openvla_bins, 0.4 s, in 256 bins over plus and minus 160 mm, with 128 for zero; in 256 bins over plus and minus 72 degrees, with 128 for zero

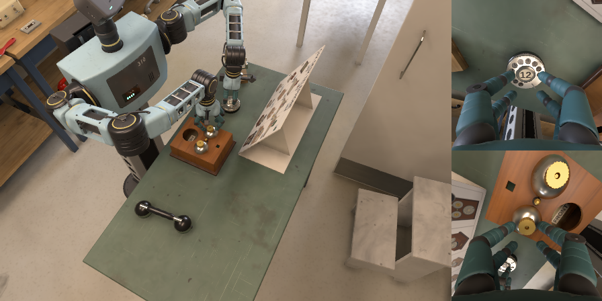R -58 -99 1220, 4 53 85, -100 4 3, 33, tips 19 -24 131, 19 24 131, -19 24 131, -19 -24 131. L 17 -220 1341, -7 53 85, -5 85 -53, 34, tips 18 25 131, 19 -25 131, -19 -25 131, -19 25 131. Base. Camera 1953, -5 -53 -85

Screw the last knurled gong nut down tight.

119 135 124 124 82 53 74 128 128 128 128 128 128 128 128 128 128 128 128 128 128 128 128 128 128 79 128 128 128 128 128 128 128 128 128 128 128 128 128 128 128
